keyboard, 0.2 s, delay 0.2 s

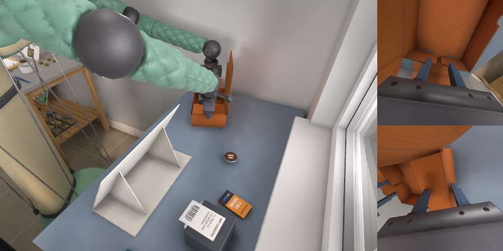R 72 614 837, 4 91 40, -8 40 -91, 54. L 92 618 1060, -2 100 1, -100 -2 6, 42. Base. Camera 700, -2 64 77, 100 4 0

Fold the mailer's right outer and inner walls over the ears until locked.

R> f4 w1 k7 x6
